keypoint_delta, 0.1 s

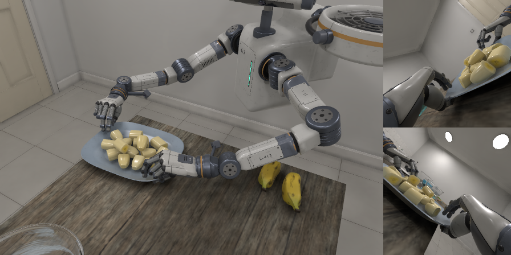R -290 602 797, -16 66 -73, -6 -75 -66, 19, tips 15 30 125, 23 64 125, 6 64 126, -10 40 66, -21 39 59. L -114 598 572, -73 68 -4, 68 73 -9, 20, tips 15 -29 124, 23 -63 126, 6 -64 125, -10 -40 66, -21 -39 60. Camera 1390, 0 60 80, 100 0 0

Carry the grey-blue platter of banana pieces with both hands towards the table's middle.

R500499500500495494501505503t500508497i500497499m500497498r500500500l500500500 L500500500495495501505505499t500497500i500503500m500504500r500500500l501500500
